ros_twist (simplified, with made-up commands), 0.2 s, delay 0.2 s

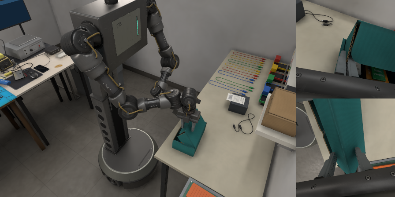R 522 -47 154, 10 -5 -99, 99 5 9, 46. L 502 92 97, 90 6 -43, 8 -100 3, 2. Base. Camera 712 -728 997, -40 62 -68, 85 53 -2

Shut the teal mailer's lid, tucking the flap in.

right_twist: {linear: {x: 0.000, y: 0.000, z: 0.000}, angular: {x: 0.00, y: 0.00, z: 0.00}}
right_gripper: {position: 0.046}
left_twist: {linear: {x: 0.000, y: 0.000, z: 0.000}, angular: {x: 0.00, y: 0.00, z: 0.00}}
left_gripper: {position: 0.030}
cmd_vel: {linear: {x: 0.000, y: 0.000}, angular: {z: 0.00}}
